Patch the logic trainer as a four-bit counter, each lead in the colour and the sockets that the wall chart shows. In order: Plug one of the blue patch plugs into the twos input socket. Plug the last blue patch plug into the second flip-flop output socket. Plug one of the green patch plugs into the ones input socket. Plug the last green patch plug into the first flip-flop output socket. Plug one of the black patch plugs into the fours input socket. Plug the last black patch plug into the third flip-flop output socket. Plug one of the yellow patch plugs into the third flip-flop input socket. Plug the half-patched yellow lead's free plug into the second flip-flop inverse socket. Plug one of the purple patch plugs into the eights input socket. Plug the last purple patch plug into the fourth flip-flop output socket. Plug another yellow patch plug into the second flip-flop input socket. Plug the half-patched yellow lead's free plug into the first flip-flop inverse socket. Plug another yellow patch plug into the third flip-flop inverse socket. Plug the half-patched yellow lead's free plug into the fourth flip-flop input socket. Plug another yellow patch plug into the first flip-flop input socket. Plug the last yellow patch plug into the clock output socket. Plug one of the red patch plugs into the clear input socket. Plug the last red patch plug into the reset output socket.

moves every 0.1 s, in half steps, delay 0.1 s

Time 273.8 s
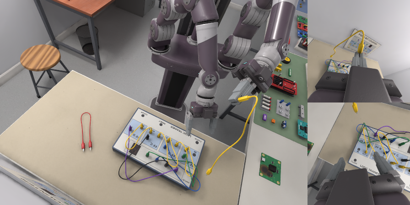C555 R568657323507581442401500488090e545563404 L568593320434524428426459554003e618548422

hold
hold
hold
L498496504
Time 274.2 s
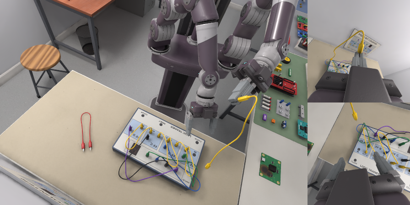C555 R568657323507581442401500488090e545563404 L568593320434524428426459554003e618548422

R498498504
hold
hold
hold
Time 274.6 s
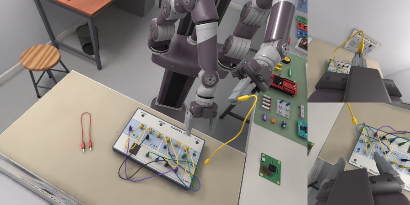C555 R568657324507581442401500488090e545563404 L568593321434524428426459554003e618548423

hold
hold
hold
hold
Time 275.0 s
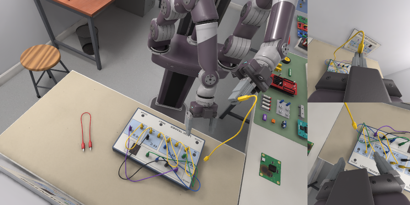C555 R568657324507581442401500488090e545563404 L568593321434524428426459554003e618548423

hold
hold
hold
hold
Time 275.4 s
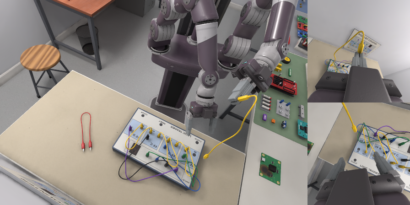C555 R568657324507581442401500488090e545563404 L568593321434524428426459554003e618548423

hold
hold
hold
hold
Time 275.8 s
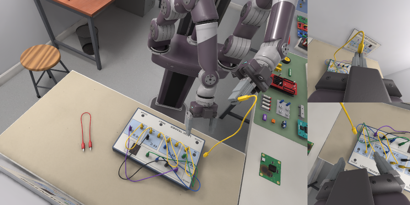C555 R568657324507581442401500488090e545563404 L568593321434524428426459554003e618548423

hold
hold
hold
hold
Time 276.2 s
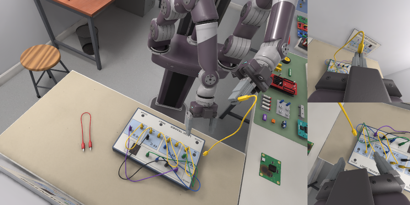C555 R568657324507581442401500488090e545563404 L568593321434524428426459554003e618548423

hold
hold
hold
hold
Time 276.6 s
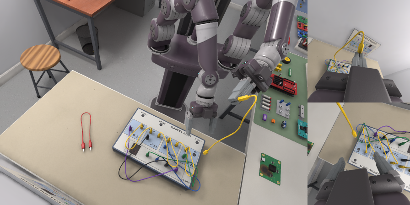C555 R568657324507581442401500488090e545563404 L568593321434524428426459554003e618548423

hold
hold
hold
hold
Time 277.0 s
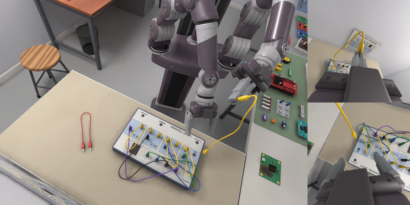C555 R568657324507581442401500488090e545563404 L568593321434524428426459554003e618548423

hold
hold
hold
hold
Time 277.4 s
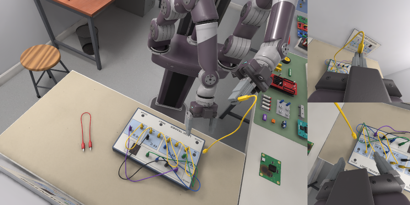C555 R568657324507581442401500488090e545563404 L568593321434524428426459554003e618548423

hold
hold
hold
hold
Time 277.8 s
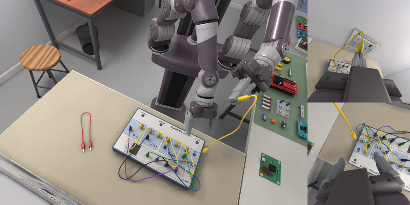C555 R568657324507581442401500488090e545563404 L568593321434524428426459554003e618548423

hold
R502498486500500500460
R506498468498500500460
R510500452498500500460
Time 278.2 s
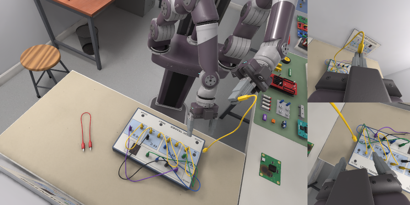C555 R569657321507581442401500488067e545564403 L568593321434524428426459554003e618548423

R512498444498500498482
R510498446
R506498454
R504496462
